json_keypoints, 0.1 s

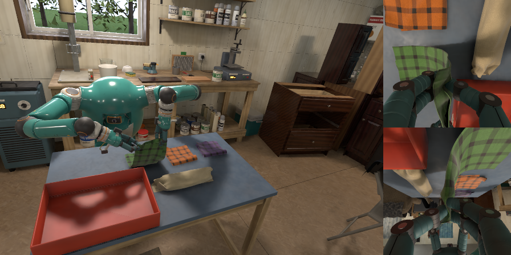R 574 37 151, -1 84 -55, -100 -3 -4, 0, tips 0 -7 143, 12 7 145, -12 8 145. L 570 147 154, 3 -10 -99, 100 1 2, 0, tips 0 4 142, 12 -8 145, -12 -8 145. Base. Camera 1376 -113 689, -79 40 -46, 40 91 11
{"right": {"points": [574.6, -62.9, 217.3, 583.6, 37.7, 151.8, 563.6, 37.0, 151.1], "thumb": [0.0, -6.7, 142.5], "index": [11.5, 7.1, 144.8], "middle": [-11.5, 7.6, 144.7]}, "left": {"points": [567.2, 159.2, 273.2, 580.3, 147.3, 154.1, 560.3, 147.0, 153.6], "thumb": [0.0, 4.4, 142.2], "index": [11.5, -7.5, 144.7], "middle": [-11.5, -7.9, 145.1]}, "base": [0.0, 0.0, 0.000]}

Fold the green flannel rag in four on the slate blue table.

{"right": {"points": [581.5, -63.5, 212.1, 590.7, 37.0, 146.4, 570.7, 36.3, 145.7], "thumb": [0.0, 8.7, 133.7], "index": [11.5, -6.4, 138.1], "middle": [-11.5, -5.3, 138.7]}, "left": {"points": [573.6, 160.0, 268.6, 587.1, 148.0, 149.6, 567.1, 147.7, 149.0], "thumb": [0.0, -10.3, 133.9], "index": [11.5, 5.0, 138.7], "middle": [-11.5, 5.8, 138.6]}}
